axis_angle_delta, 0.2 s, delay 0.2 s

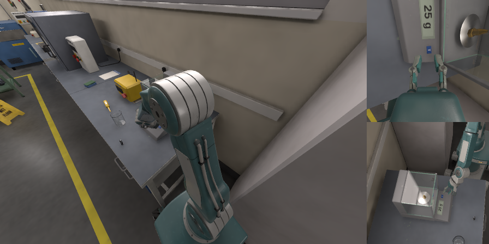R 518 -33 119, 44 -33 -84, 19 -87 44, 26. Camera 8 110 664, 57 -39 -72, -56 -83 0

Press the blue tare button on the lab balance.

position: -5.0 2.8 5.3; rotation: 0.36 0.92 0.17 0.4; gripper: 7.0
